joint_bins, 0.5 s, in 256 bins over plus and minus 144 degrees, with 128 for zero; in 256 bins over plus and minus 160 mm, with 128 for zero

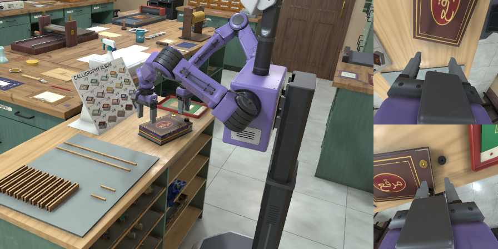R joints 144 36 18 121 -47 -53 76, 427 -250 888, 0 0 -100, -28 -96 0, 43. L joints 120 4 47 82 -26 -71 -37, 520 0 924, -2 -5 -100, -94 34 0, 71. Torso joints 729. Base. Camera -96 1331 1614, 27 -86 -44, -94 -34 8

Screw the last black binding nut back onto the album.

121 139 136 124 123 117 77 116 128 128 128 128 128 128 128 192 128 128 128 128
